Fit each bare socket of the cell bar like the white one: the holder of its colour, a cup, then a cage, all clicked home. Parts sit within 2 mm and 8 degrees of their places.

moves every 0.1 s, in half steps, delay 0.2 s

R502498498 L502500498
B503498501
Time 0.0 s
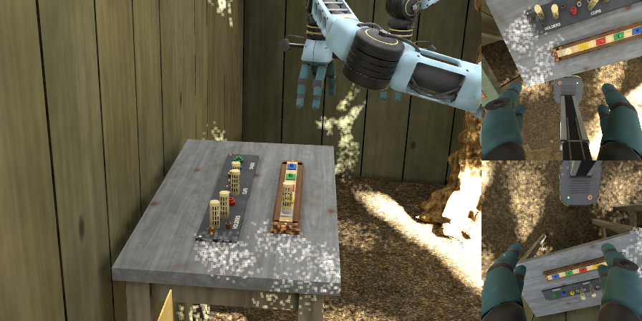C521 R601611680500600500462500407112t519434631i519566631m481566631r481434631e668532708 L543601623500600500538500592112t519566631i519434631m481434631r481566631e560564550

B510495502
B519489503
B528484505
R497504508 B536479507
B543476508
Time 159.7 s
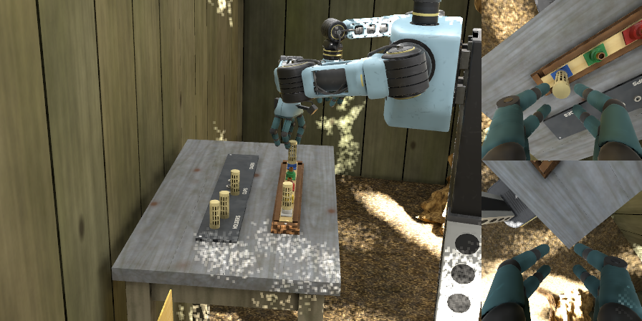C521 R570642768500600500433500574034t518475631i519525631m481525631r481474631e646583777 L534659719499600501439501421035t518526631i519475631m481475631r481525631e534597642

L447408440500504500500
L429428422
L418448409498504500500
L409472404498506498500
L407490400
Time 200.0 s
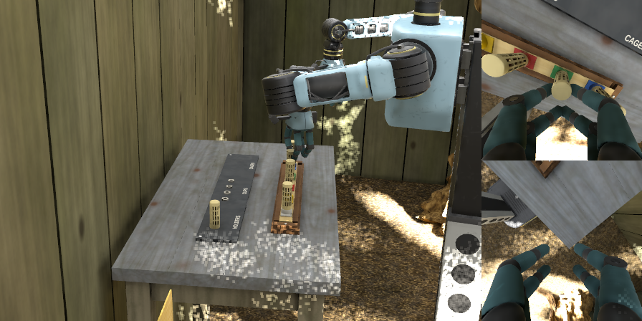C521 R571641768500600500433500574034t518475631i519525631m481525631r481474631e646582777 L541663698500600501471499596016t518515629i519484630m481495627r481505627e524599623

L498518496
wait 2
L498522496
L498524496
L498526496
hold
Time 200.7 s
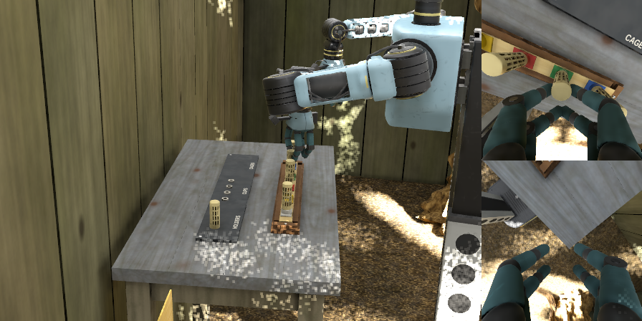C521 R571641768500600500433500574034t518475631i519525631m481525631r481474631e646582777 L541664698499600501471499596015t518515628i519484630m481496627r481505627e524600623

hold
hold
L495512494t500471484i500544467m500532473r500468473
L495502494t500476489i500539476m500527481r500474481
L495494494t500481492i500532483m500520487r500480487
L496490496t500486496i500525489m500513493r500487493
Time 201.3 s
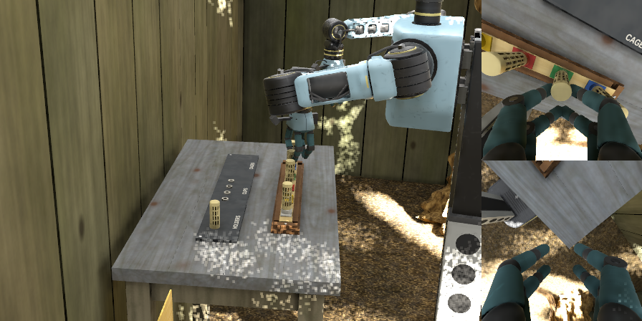C521 R571641768500600500433500574034t518475631i519525631m481525631r481474631e646582777 L541664698499600501471499596015t518515628i519484630m481495627r481505627e524600623

L498490496t500488496i500521491m500510494r500491495
L500490496t500489497i500518493m500507496r500493497
Lt501491498i500513496m500503499r500497499
Lt501495499i500508498m500498501r500502501
Lt500497500i500506499m500496502r500504502
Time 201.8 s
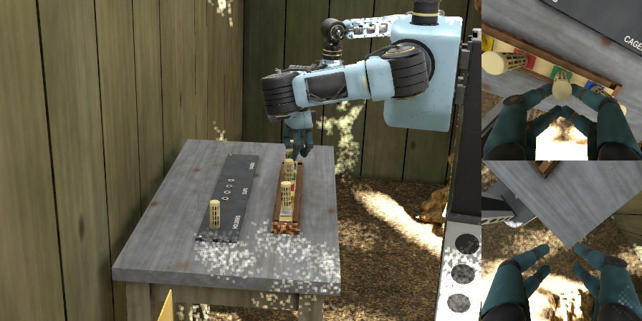C521 R570641768500600500433500574034t518475631i519525631m481525631r481474631e646582777 L540662698501600501470499596017t518516630i519483630m481494627r481506627e524599622

Lt500497499i500506498
Lm500497501r500503501
Li500506498
hold
Lr500501500
hold
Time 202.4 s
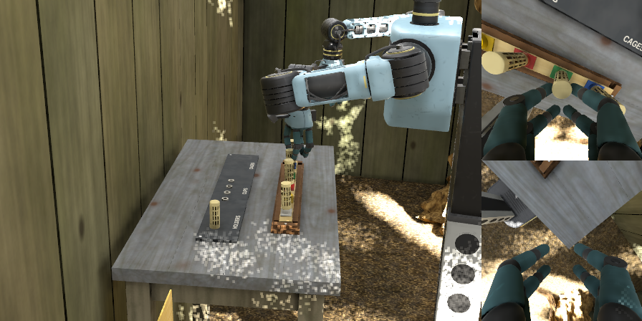C521 R570641768500600500433500574034t518475631i519525631m481525631r481474631e646582777 L540662698501600502471499596019t519517631i519482631m481490629r481511629e524599622

Li500505498
hold
L502502498
L502504498
L502506498
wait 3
Lt500498499i500503499
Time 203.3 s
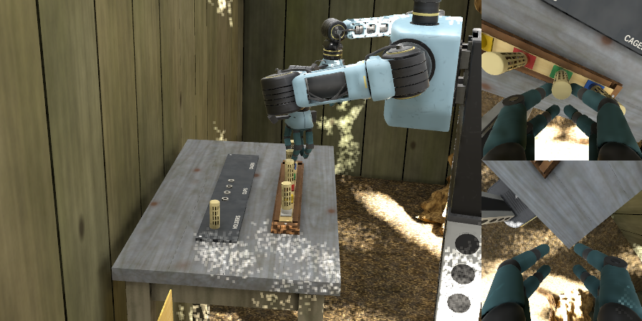C521 R570642768500600500433500574034t518475631i519525631m481525631r481474631e646582777 L540663698501600501471499596020t519517630i519481631m481490629r481511629e524599622

Lt500501500i500500501
Lt500502500i500498500m500498500r500502500
Lt500504500i500496500m500495500r500505500
Lt500507501i500493500m500489501r500510501
Lm500489501r500510501
Lt500503500i500497499m500491501r500509501
Lt500501500
Li500501500m500497501r500503501
